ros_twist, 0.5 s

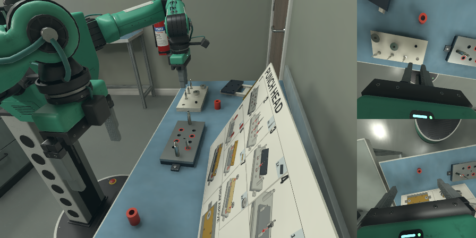R 467 -350 213, 0 0 -100, 0 100 0, 110. L 480 173 112, -1 0 -100, -1 -100 0, 22. Base. Camera 708 -582 454, -29 79 -54, 96 26 -13

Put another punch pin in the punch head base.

right_twist: {linear: {x: 0.000, y: 0.001, z: 0.000}, angular: {x: 0.00, y: 0.00, z: 0.00}}
right_gripper: {position: 0.110}
left_twist: {linear: {x: -0.016, y: 0.074, z: -0.044}, angular: {x: 0.00, y: 0.00, z: 0.00}}
left_gripper: {position: 0.022}
cmd_vel: {linear: {x: 0.000, y: 0.000}, angular: {z: 0.000}}
